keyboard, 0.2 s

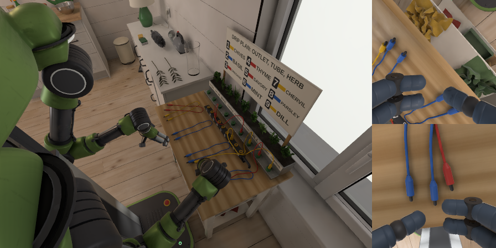R 17 785 315, -4 100 0, 32 1 -95, 17, tips 0 -18 129, 12 17 130, -12 17 131. L -184 765 517, 49 87 -3, -76 44 47, 18, tips 0 18 129, 12 -17 131, -12 -17 131. Base. Camera 1608, -7 77 64, 100 9 0

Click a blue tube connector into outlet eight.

R> s1
